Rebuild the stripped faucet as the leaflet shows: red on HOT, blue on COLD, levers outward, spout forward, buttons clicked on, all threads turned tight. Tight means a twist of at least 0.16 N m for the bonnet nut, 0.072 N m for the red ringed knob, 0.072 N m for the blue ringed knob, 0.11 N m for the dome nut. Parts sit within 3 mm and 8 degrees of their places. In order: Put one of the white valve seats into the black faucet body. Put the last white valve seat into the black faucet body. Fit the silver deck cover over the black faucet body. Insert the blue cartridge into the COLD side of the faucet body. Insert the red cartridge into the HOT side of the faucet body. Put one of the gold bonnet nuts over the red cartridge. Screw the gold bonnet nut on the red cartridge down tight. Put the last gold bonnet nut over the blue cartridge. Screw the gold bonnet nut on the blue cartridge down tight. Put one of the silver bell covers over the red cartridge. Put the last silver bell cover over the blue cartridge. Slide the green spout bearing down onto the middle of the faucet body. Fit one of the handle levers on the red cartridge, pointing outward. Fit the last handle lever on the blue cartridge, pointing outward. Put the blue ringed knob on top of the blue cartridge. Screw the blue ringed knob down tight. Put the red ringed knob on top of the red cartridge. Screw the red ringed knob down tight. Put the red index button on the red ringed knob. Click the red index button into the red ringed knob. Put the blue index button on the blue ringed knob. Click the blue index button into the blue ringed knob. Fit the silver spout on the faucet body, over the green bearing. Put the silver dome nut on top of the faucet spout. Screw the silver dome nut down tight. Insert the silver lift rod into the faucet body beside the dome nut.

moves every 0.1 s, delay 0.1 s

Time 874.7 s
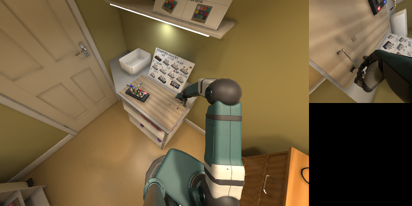C557 R564691379551585508435533569000t518537606i519552608m507544565e555568301 E535557

R462504514504509509500
R456505514505510510500
R454505513505510511500
R453505512505510511500
R452506510504509512500
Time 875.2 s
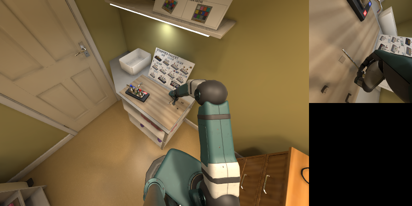C557 R546693385539592507443518580000t518537606i519552608m507544565e548572303 E535557

R453506508504509512500
R456508506503508511500
R463510504502506510500
R470514502502505508500
R482515501
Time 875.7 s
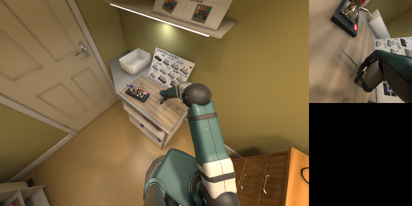C557 R523697390521597508453503588000t518537606i519552608m507544565e539578305 E535557

R492514500501501502500
R498508499
R499503499
hold
hold
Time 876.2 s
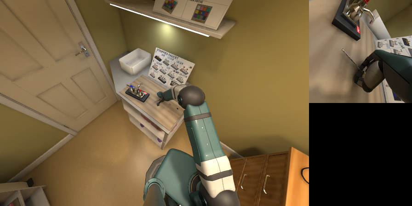C557 R518703390517598509456500590000t518537606i519552608m507544565e536582306 E535557

R501501500499504503500
R501502500497509506500
R501502500496514510500
R501502500496519513500
R502501499496521515500
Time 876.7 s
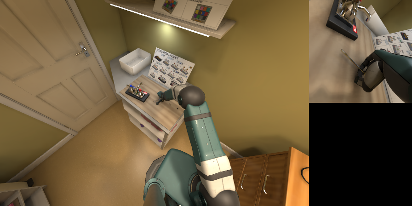C557 R517703390507600503470499595000t518538605i519550607m507544565e537583307 E535557

R502501499497522516500t500502500i500498500
R501501499499522517500t500501500i500499500m500500501
R501501500500522517500m500500502
R501501499501521517500t500501500i500499500
R501501499502520518500t500502500m500500502
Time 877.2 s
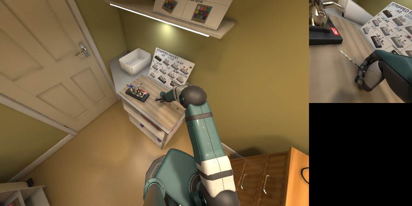C557 R517704389478597503510499599000t518539605i520549607m507544566e539583307 E535557

R501501499504520518500
R501502500506519519500i500498499
R500502500508518520500t501503499i501497499m500500499
R500503499509516520500i501497498
R500503498510514520500t500504498m500500499
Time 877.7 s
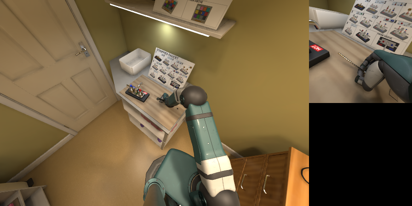C557 R516703390453586522541499591000t518539606i520549607m507544566e539584308 E535557

R500503499511512519500i500497498
R499503499509509515500i500498499
R499503500506505510500
R499503500503502505500
Rt500504498
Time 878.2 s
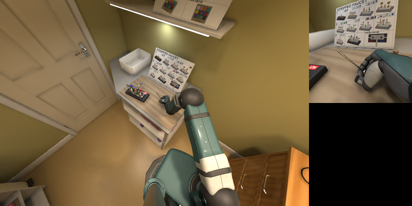C557 R515702391437564545558500581000t518539606i520550607m507545563e539590310 E535557

hold
hold
R499492500
R499481500500499498500t500502499i500499499m500500503
R499475502499495491500m500500503
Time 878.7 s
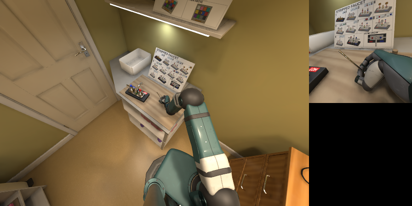C557 R515700390437563545559500581000t517539606i520550608m507544564e539589309 E535557

R500475502497490483500i500499499
R500478503495487479500t500503499i500498499
R500482503495485478500
R499484503495484478500m500500501
R499484503494483478500t501502499
